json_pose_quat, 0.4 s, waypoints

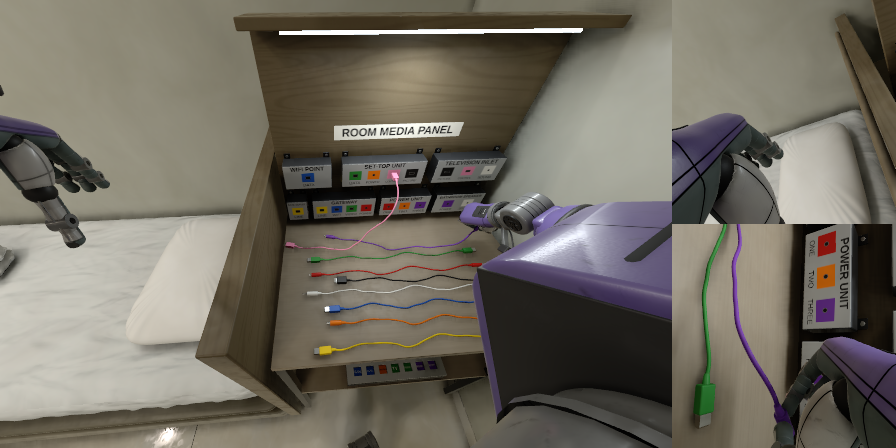R 356 -633 878, 3 -65 -76, 94 27 -20, 1, tips 17 34 107, 18 56 109, 7 45 63, -11 43 56. L 468 152 1187, 0 0 -100, -100 0 0, 96, tips 15 12 123, 21 -106 124, 4 -106 125, -13 -107 122. Base. Head -27 46. Camera 131 -36 1376, 62 -31 -72, -45 -89 0
{"right": {"position": [0.356, -0.633, 0.878], "rotation": [0.211, 0.537, 0.769, -0.276], "gripper": 0.001, "thumb": [0.017, 0.034, 0.107], "index": [0.018, 0.056, 0.109], "middle": [0.007, 0.045, 0.063], "ring": [-0.011, 0.043, 0.056]}, "left": {"position": [0.468, 0.152, 1.187], "rotation": [0.001, 0.707, -0.707, 0.001], "gripper": 0.096, "thumb": [0.015, 0.012, 0.123], "index": [0.021, -0.106, 0.124], "middle": [0.004, -0.106, 0.125], "ring": [-0.013, -0.107, 0.122]}, "base": [0.000, 0.000, 0.000], "head": [-0.467, 0.799]}

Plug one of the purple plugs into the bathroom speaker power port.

{"right": {"position": [0.372, -0.627, 0.884], "rotation": [0.235, 0.403, 0.846, -0.260], "gripper": 0.000, "thumb": [0.019, 0.046, 0.100], "index": [0.021, 0.044, 0.101], "ring": [-0.011, 0.043, 0.055]}, "left": {"position": [0.468, 0.153, 1.187]}}
